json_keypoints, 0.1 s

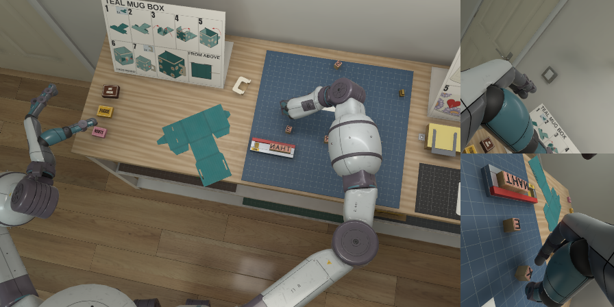R 866 -485 53, 52 20 -83, -36 93 0, 18, tips 21 31 153, 23 85 155, 9 54 93. L 712 116 459, 75 -59 -30, -63 -78 -5, 119, tips 21 13 152, 30 -130 154, 6 -130 154. Base. Camera 303 -375 1483, 26 7 -96, 0 -100 -8
{"right": {"points": [804.3, -508.3, 153.4, 873.2, -502.7, 53.5, 859.4, -467.1, 53.3], "thumb": [21.4, 31.3, 152.9], "index": [23.0, 85.5, 154.7], "middle": [8.8, 54.2, 93.0]}, "left": {"points": [621.8, 186.0, 494.1, 668.9, 61.6, 455.0, 755.8, 169.9, 462.2], "thumb": [21.3, 13.5, 151.9], "index": [29.9, -129.6, 153.6], "middle": [5.8, -130.1, 154.5]}, "base": [0.0, 0.0, 0.000]}

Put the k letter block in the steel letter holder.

{"right": {"points": [804.2, -507.6, 143.1, 873.8, -501.7, 43.6, 859.8, -466.2, 43.3], "thumb": [21.8, 30.9, 153.7], "index": [22.9, 85.8, 154.0], "middle": [8.8, 54.2, 93.2]}, "left": {"points": [621.5, 185.8, 494.4, 668.5, 61.4, 455.2, 755.5, 169.6, 462.5]}, "base": [0.0, -0.2, 0.000]}
